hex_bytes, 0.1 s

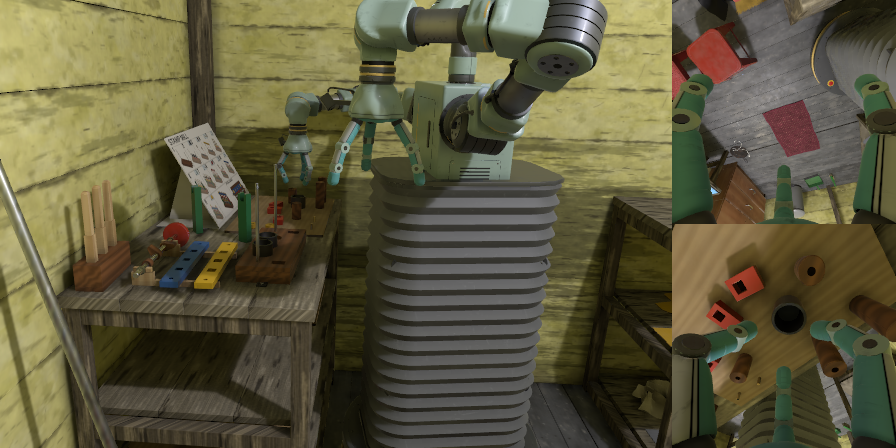R -117 384 1804, 0 100 0, 98 0 20, 61, tips 0 -39 146, 33 19 147, -34 19 147. L 68 184 932, 0 100 0, -9 0 100, 142, tips 0 82 147, 71 -41 147, -71 -41 147. Base. Camera 1253, 1 29 96, 100 -3 0

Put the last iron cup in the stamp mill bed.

80780184D8008008009168008008008008008008008008008038047FF800800800000800800800800800800800800800800800800
